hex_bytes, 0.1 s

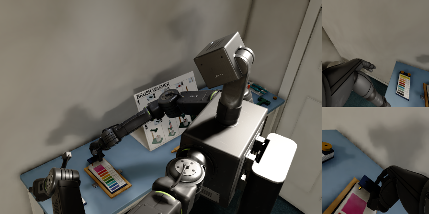R -211 1099 1102, -2 100 -5, -67 3 74, 12, tips 14 22 91, 14 56 92, 5 38 53, -9 36 47, -18 35 43. L -272 826 692, 14 81 57, 98 -18 2, 81, tips 12 11 103, 20 -89 104, 5 -90 106, -8 -34 55, -18 -33 50. Base. Camera 1157, 5 58 81, 100 -8 0

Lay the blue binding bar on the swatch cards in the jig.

8027F4813800800800FFF800800800800800800800800800800800800800800800800800800800800800000800800800800800800800800800800800800800800800800800800
